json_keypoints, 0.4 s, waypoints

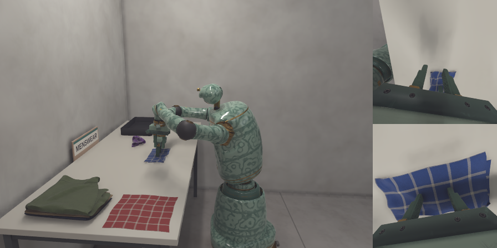R 550 37 799, 9 0 -100, -3 -100 0, 61. L 508 238 920, 5 -1 -100, 98 -18 5, 37. Base. Camera 252 1713 1436, 7 -97 -25, -100 -7 0
{"right": {"points": [539.1, 37.4, 918.7, 551.5, 78.0, 799.3, 548.7, -3.3, 799.1]}, "left": {"points": [502.5, 239.3, 1040.2, 536.4, 233.5, 921.7, 480.5, 243.4, 918.9]}, "base": [0.0, 0.0, 0.000]}

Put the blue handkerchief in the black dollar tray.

{"right": {"points": [540.0, 37.0, 912.1, 552.4, 77.6, 792.7, 549.7, -3.7, 792.5]}, "left": {"points": [502.4, 239.5, 1040.2, 536.3, 233.7, 921.8, 480.4, 243.6, 919.0]}, "base": [0.0, -0.1, 0.000]}
